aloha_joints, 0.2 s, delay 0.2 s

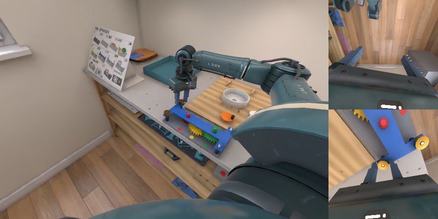R joints 73 69 -73 94 -96 91 -148, 456 -408 60, 0 0 -100, 14 99 0, 35. L joints 111 76 -97 139 -76 95 -117, 289 269 150, 0 0 -100, 0 100 0, 110. Torso joints 340. Base. Head -36 42. Camera 97 -49 455, 60 -44 -67, -59 -81 0
[1.937, 1.334, -1.686, 2.427, -1.332, 1.664, -2.042, 1.00, 1.280, 1.207, -1.282, 1.640, -1.667, 1.596, -2.583, 0.32, 0.340, 0.000, 0.000, 0.000, -0.629, 0.730]

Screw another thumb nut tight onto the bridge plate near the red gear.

[1.937, 1.334, -1.686, 2.427, -1.332, 1.664, -2.042, 1.00, 1.279, 1.207, -1.281, 1.641, -1.668, 1.596, -2.600, 0.13, 0.340, 0.000, 0.000, 0.000, -0.628, 0.730]
